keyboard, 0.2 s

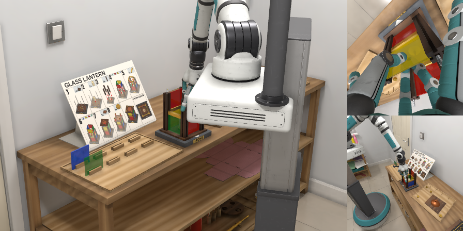R 92 806 2059, -5 99 9, -72 -10 69, 4, tips 0 -8 146, 100 -32 140, 7 9 148, -6 8 149, -100 -32 140. Base. Camera 988, 0 39 92, 100 -1 0

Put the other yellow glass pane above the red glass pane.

> x1 middle 1 0 0 ring -1 1 0
